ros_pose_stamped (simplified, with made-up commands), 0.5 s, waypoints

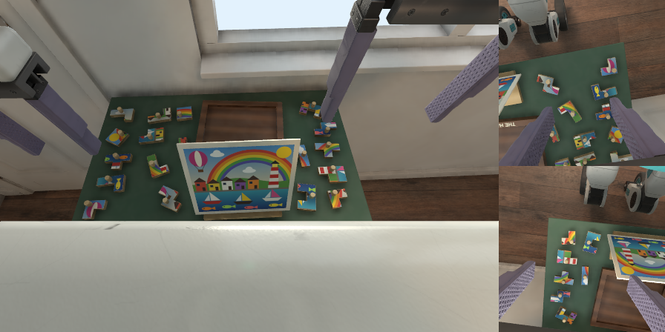R 332 -170 303, 0 0 -100, 0 100 0, 128. L 324 284 234, 0 0 -100, -1 100 0, 78. Base. Head 0 62. Camera 134 0 523, 47 0 -88, 0 -100 0
right_pose: {position: {x: 0.3319, y: -0.1698, z: 0.3032}, orientation: {x: 0.002, y: -1.000, z: -0.001, w: 0.001}}
right_gripper: {position: 0.1280}
left_pose: {position: {x: 0.3238, y: 0.2841, z: 0.2345}, orientation: {x: 0.006, y: -1.000, z: -0.001, w: 0.001}}
left_gripper: {position: 0.0779}
base: {forward: 0.0000, left: 0.0000, turn_left: 0.000}
head: {pan: 0.000, tilt: 1.083}

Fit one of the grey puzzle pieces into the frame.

right_pose: {position: {x: 0.3319, y: -0.1697, z: 0.3032}, orientation: {x: 0.002, y: -1.000, z: -0.001, w: 0.001}}
left_pose: {position: {x: 0.3031, y: 0.3722, z: 0.0591}, orientation: {x: 0.025, y: -1.000, z: -0.001, w: 0.002}}
left_gripper: {position: 0.0254}
base: {forward: 0.0002, left: 0.0000, turn_left: 0.000}
head: {pan: -0.002, tilt: 1.081}
